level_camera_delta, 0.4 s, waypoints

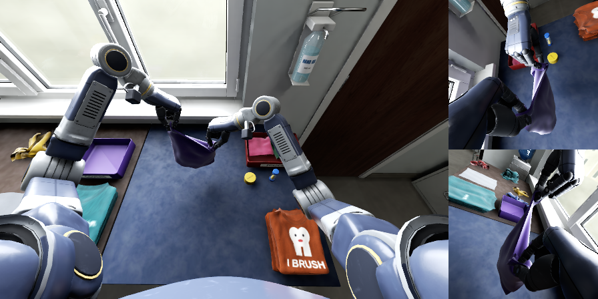R -37 482 365, -25 96 -12, -93 -20 31, 0, tips 18 40 123, 17 56 124, 7 45 63, -10 43 56, -22 42 51. L -184 405 382, -17 98 -14, -89 -21 -40, 0, tips 15 -43 124, 17 -53 126, 6 -45 63, -10 -43 56, -22 -42 51. Base. Head 0 54. Camera 754, 0 81 58, 100 0 0

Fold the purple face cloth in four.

R501509498499504500500t503536479i507465478m500500500r500500500l500500500 L499492502505507507501t507458473i511545469m500500500r500500500l500500500 B500500500
